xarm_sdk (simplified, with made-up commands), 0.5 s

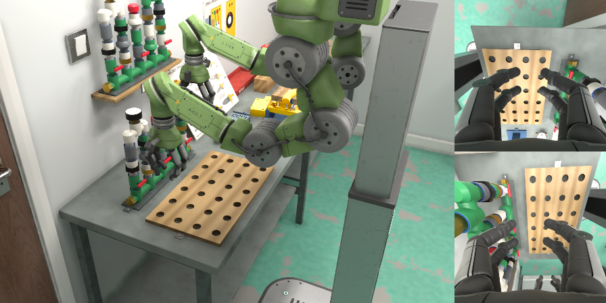R 500 -80 258, 1 1 -100, -100 0 -1, 45, tips 18 -30 146, 18 31 146, -18 31 147, -18 -31 146. L 437 198 186, 0 0 -100, 100 0 0, 32, tips 18 24 146, 18 -24 146, -18 -24 147, -18 24 146. Base. Camera -179 1073 904, 37 -76 -53, -90 -44 0
right.set_servo_cartesian([499.8, -80.2, 258.1, -179.5, 0.5, -90.1])
right.set_gripper_position(304)
right.move_thumb(18.1, -30.3, 146.1)
right.move_index(18.4, 30.8, 146.3)
right.move_middle(-18.4, 30.6, 146.8)
right.move_ring(-18.4, -30.5, 146.3)
left.set_servo_cartesian([437.2, 197.9, 185.8, 179.9, -0.1, 90.1])
left.set_gripper_position(218)
left.move_thumb(18.2, 24.2, 146.5)
left.move_index(18.4, -24.2, 146.3)
left.move_middle(-18.4, -23.7, 146.6)
left.move_ring(-18.4, 24.1, 146.4)
base.move(0.0, 0.0, 0.0)

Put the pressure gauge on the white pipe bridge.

right.set_servo_cartesian([448.8, -175.7, 203.9, -180.0, 0.0, -90.0])
right.set_gripper_position(306)
right.move_thumb(18.3, -30.1, 146.1)
right.move_index(18.4, 30.2, 146.3)
right.move_middle(-18.4, 31.0, 146.8)
right.move_ring(-18.4, -30.9, 146.4)
left.set_servo_cartesian([437.2, 197.8, 186.2, 180.0, -0.1, 90.1])
left.set_gripper_position(219)
left.move_thumb(18.2, 24.3, 146.5)
left.move_index(18.4, -24.3, 146.3)
left.move_middle(-18.4, -23.7, 145.9)
left.move_ring(-18.4, 24.8, 146.7)
base.move(-0.1, 0.0, 0.0)
